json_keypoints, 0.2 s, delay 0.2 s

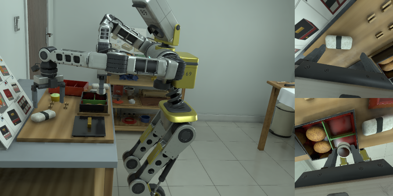R 356 28 101, 0 0 -100, -5 -100 0, 43. L 586 214 93, 1 0 -100, -82 -57 -1, 110. Base. Camera 439 1413 537, -22 -92 -32, -98 20 10
{"right": {"points": [356.0, 28.5, 220.5, 357.5, 59.3, 100.4, 354.2, -3.2, 100.6]}, "left": {"points": [584.8, 214.4, 213.3, 532.8, 177.4, 92.9, 639.1, 251.5, 93.8]}, "base": [0.0, 0.0, 0.000]}

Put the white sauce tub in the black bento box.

{"right": {"points": [355.9, 27.8, 220.6, 357.3, 55.7, 100.5, 354.3, -0.9, 100.7]}, "left": {"points": [603.6, 224.9, 211.9, 557.0, 179.4, 92.2, 650.2, 269.4, 91.7]}}
